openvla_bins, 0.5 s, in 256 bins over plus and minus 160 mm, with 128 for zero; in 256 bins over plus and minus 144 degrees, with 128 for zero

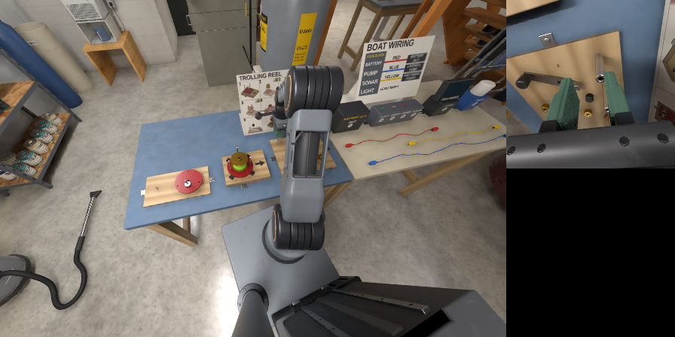R 122 -177 811, 0 54 84, -16 -83 53, 32. Base. Head -22 58. Camera 1536, 0 -53 -85

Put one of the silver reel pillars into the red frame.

137 124 134 128 130 132 88 128 128 128 128 128
